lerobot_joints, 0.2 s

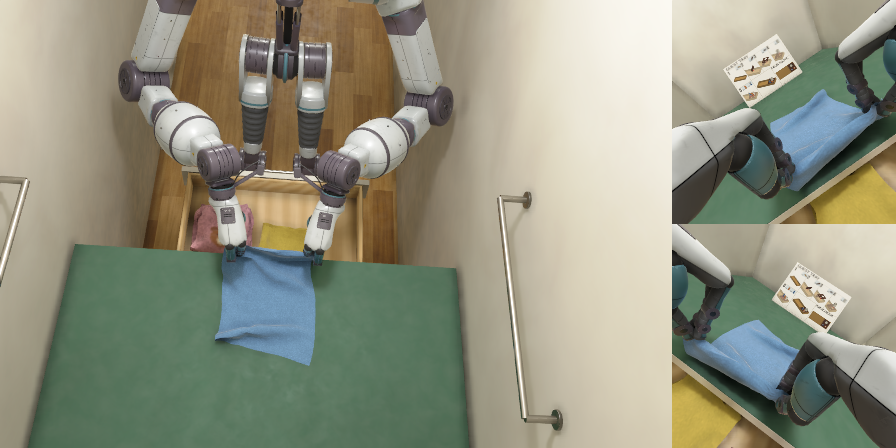R joints 15 24 -29 119 8 -74 31, 566 -85 880, 10 7 -99, 98 14 11, 0, tips 18 40 152, 26 60 154, 6 62 154. L joints 16 28 -31 120 8 -74 36, 564 104 880, 10 -6 -99, -99 10 -11, 0, tips 20 -44 152, 31 -53 152, 6 -57 152. Torso joints 569. Base. Camera 1249 18 2385, -46 9 -88, -2 99 11
{"right_j1.pos": 14.9, "right_j2.pos": 23.9, "right_j3.pos": -28.6, "right_j4.pos": 119.5, "right_j5.pos": 8.3, "right_j6.pos": -73.7, "right_j7.pos": 30.5, "right_grip.pos": 0, "right_thumb_x.pos": 18.1, "right_thumb_y.pos": 40.5, "right_thumb_z.pos": 151.9, "right_index_x.pos": 26.4, "right_index_y.pos": 59.5, "right_index_z.pos": 153.6, "right_middle_x.pos": 5.7, "right_middle_y.pos": 61.9, "right_middle_z.pos": 153.8, "left_j1.pos": 15.7, "left_j2.pos": 28.0, "left_j3.pos": -30.6, "left_j4.pos": 120.4, "left_j5.pos": 8.0, "left_j6.pos": -73.7, "left_j7.pos": 36.0, "left_grip.pos": 0, "left_thumb_x.pos": 20.1, "left_thumb_y.pos": -43.9, "left_thumb_z.pos": 152.0, "left_index_x.pos": 31.5, "left_index_y.pos": -53.2, "left_index_z.pos": 151.5, "left_middle_x.pos": 5.8, "left_middle_y.pos": -56.8, "left_middle_z.pos": 152.4, "t1.pos": 568.8, "forward.pos": 0.0, "left.pos": 0.0, "turn_left.pos": 0.0}

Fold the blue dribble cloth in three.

{"right_j1.pos": 14.6, "right_j2.pos": 24.0, "right_j3.pos": -28.6, "right_j4.pos": 119.4, "right_j5.pos": 8.2, "right_j6.pos": -73.4, "right_j7.pos": 30.5, "right_grip.pos": 0, "right_thumb_x.pos": 24.2, "right_thumb_y.pos": 64.4, "right_thumb_z.pos": 143.9, "right_index_x.pos": 28.8, "right_index_y.pos": 43.5, "right_index_z.pos": 146.5, "right_middle_x.pos": 6.9, "right_middle_y.pos": 54.7, "right_middle_z.pos": 150.0, "left_j1.pos": 15.4, "left_j2.pos": 28.0, "left_j3.pos": -30.7, "left_j4.pos": 120.3, "left_j5.pos": 7.7, "left_j6.pos": -73.4, "left_j7.pos": 36.1, "left_grip.pos": 0, "left_thumb_x.pos": 24.0, "left_thumb_y.pos": -65.1, "left_thumb_z.pos": 144.4, "left_index_x.pos": 28.5, "left_index_y.pos": -44.5, "left_index_z.pos": 147.4, "left_middle_x.pos": 6.8, "left_middle_y.pos": -52.4, "left_middle_z.pos": 150.4, "t1.pos": 568.8, "forward.pos": 0.0, "left.pos": 0.1, "turn_left.pos": 0.0}
